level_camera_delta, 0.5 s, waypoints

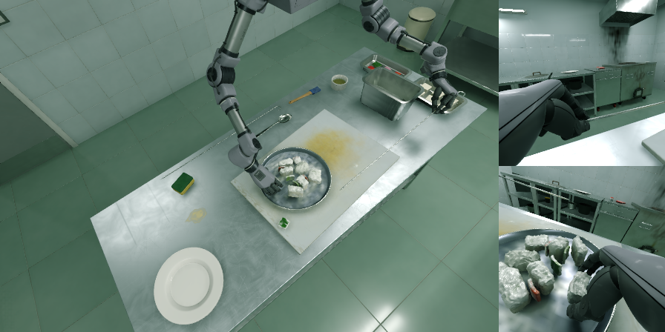R 0 1011 575, 30 93 22, 60 0 -80, 59, tips 15 9 124, 24 84 126, 5 83 125, -14 83 122, -35 82 110. L 725 897 819, -31 76 -58, -56 34 75, 0, tips 15 -39 124, 21 -50 125, 5 -47 124, -12 -43 56, -28 -41 51. Base. Camera 1061, -9 83 55, 99 11 0

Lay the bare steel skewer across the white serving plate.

R499480500t500500500i500500500m500500500r500501500l500502500 L500500500500500501500t502487496i500504498m500501500r500500500l500501500 B500500500
